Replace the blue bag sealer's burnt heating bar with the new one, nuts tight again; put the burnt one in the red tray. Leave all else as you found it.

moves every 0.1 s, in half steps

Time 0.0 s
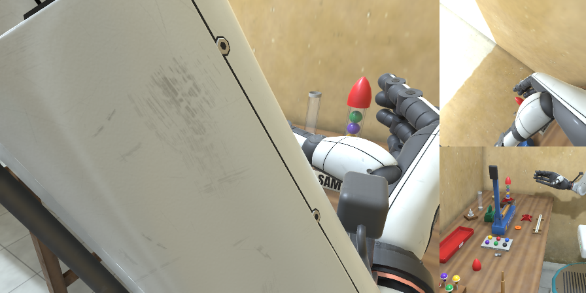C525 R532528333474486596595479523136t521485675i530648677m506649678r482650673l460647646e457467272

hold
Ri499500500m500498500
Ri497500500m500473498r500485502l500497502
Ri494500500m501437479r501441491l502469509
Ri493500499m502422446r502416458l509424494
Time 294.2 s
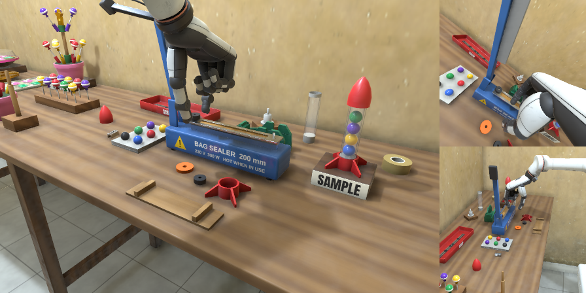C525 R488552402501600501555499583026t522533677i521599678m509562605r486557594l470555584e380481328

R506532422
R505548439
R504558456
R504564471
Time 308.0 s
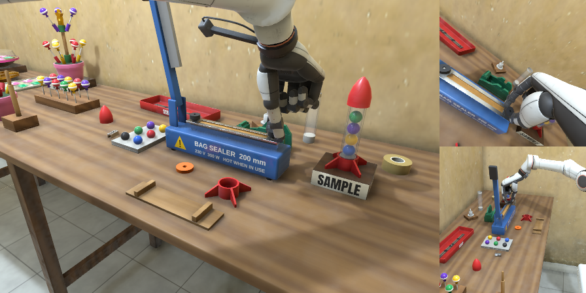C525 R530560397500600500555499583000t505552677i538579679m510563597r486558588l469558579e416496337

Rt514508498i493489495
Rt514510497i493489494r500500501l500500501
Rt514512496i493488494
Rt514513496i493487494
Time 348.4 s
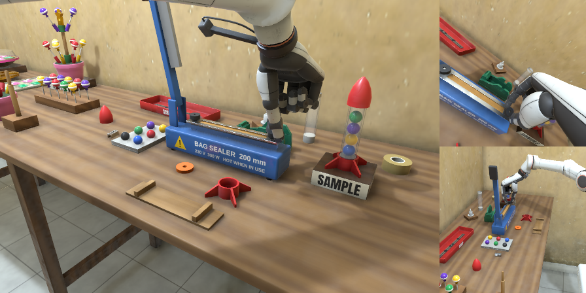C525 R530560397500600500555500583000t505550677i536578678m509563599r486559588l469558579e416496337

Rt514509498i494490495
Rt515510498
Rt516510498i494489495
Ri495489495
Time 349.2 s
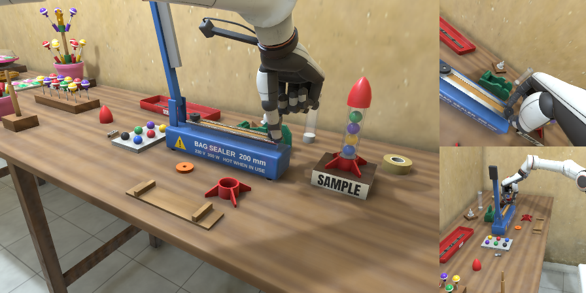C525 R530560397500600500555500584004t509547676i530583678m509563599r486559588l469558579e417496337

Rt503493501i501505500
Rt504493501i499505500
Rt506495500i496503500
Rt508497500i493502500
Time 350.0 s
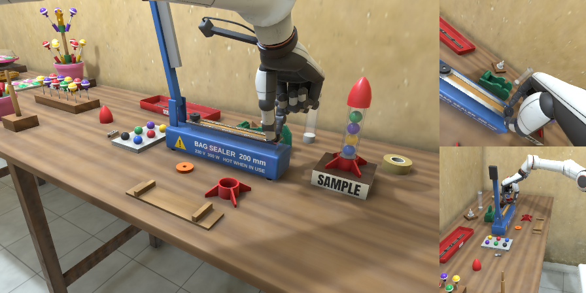C525 R530560397500600500555500583016t518540677i525590678m509563600r486559589l469558580e416496337

R498494499t503499500i497504500m500499505l500500502
R498482499t501493500i498509500r500499502l500499502
R496464498t500487500i499513500
R491444496502500496500t500483500i499516500r500499502l501499501
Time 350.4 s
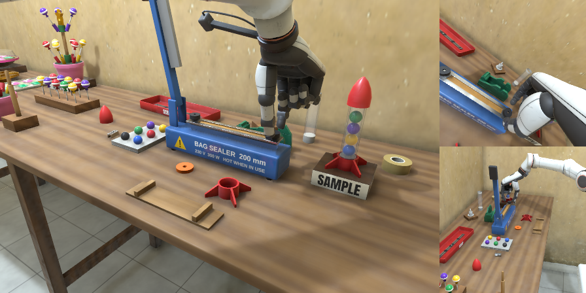C525 R530557397500600500555500583025t521534677i521600678m509562605r486558592l469557582e416496337

R485426494504500491500i500513500r500499502l501499501
R472422485510500483500i500507500l501499501
R459428480514500473500l501499501
R452442475516500470500l501499501
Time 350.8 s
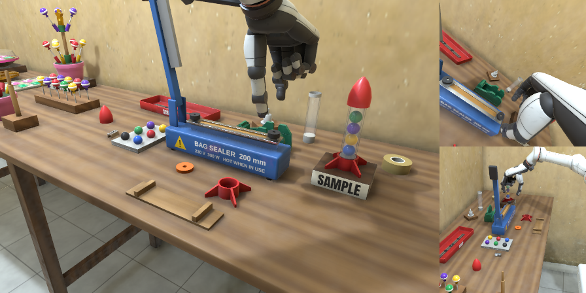C525 R525541395513599507554487583044t521522677i521612678m509562605r486557594l470556584e404488333

R452454475516500470500
R454462475516500470500
R453464477516500470500
R453464477516500470500
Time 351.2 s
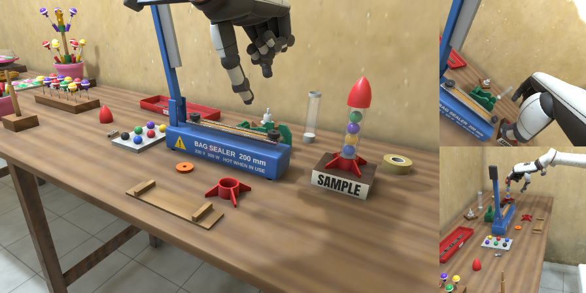C525 R517532390536592518549465580044t521521677i521612678m509562605r486557594l470555584e381481326

R455464478515500472500
R461470480513500475500
R467476481512500479500
R475482487509498484500
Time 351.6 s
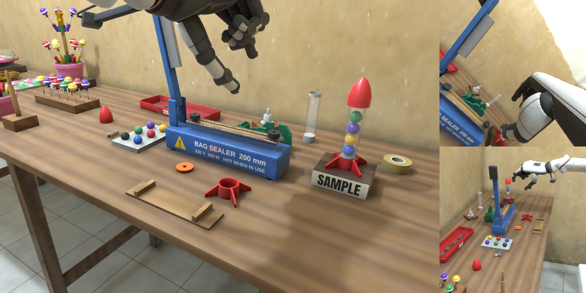C525 R509525386554580527540448575044t521521677i521612678m509562605r486557594l470555584e364481322

R484486493507498490500
R493492497
R498498499500500500500
hold
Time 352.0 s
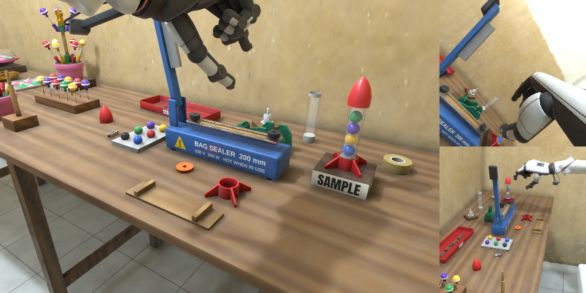C525 R507523385558576530537443574044t521521677i521612678m509562605r486557594l470555584e360481322

hold
hold
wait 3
R499500502
hold
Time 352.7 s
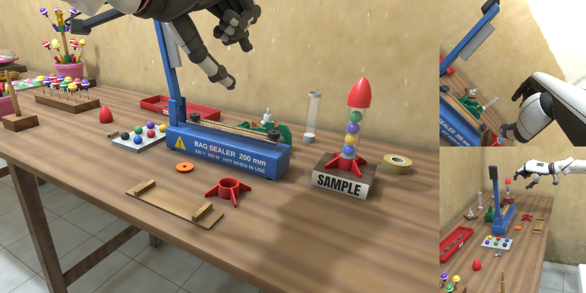C525 R507523385557576530537444574044t521521677i521612678m509562605r486557594l470555584e360481322

hold
hold
hold
hold
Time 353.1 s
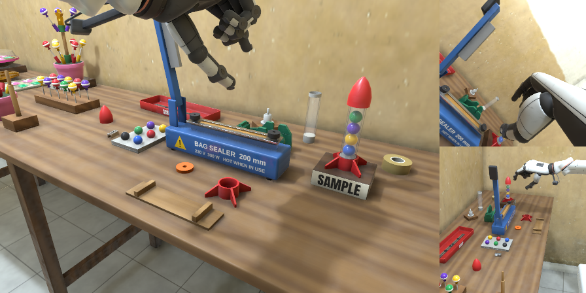C525 R507523385557576530537444574044t521521677i521612678m509562605r486557594l470555584e360481322

hold
hold
hold
hold
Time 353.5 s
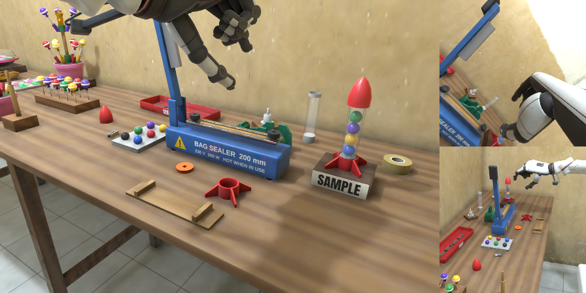C525 R507523385557576530537444574044t521521677i521612678m509562605r486557594l470555584e360481322

done
